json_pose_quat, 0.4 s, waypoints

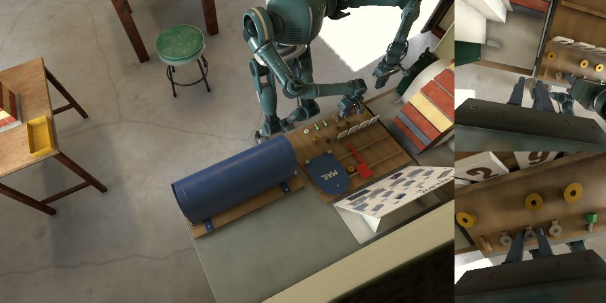R 422 107 777, -3 0 -100, 0 -100 0, 26. L 422 269 905, 8 0 -100, 0 -100 0, 23. Base. Camera 1012 -718 2023, -47 13 -87, 41 91 -9
{"right": {"position": [0.422, 0.107, 0.777], "rotation": [0.002, 1.000, -0.001, -0.016], "gripper": 0.026}, "left": {"position": [0.422, 0.269, 0.905], "rotation": [0.001, -0.999, -0.001, -0.041], "gripper": 0.023}, "base": [0.000, 0.000, 0.000]}

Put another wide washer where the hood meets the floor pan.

{"right": {"position": [0.422, 0.107, 0.778], "rotation": [0.002, 1.000, 0.003, -0.016], "gripper": 0.020}, "left": {"gripper": 0.020}}
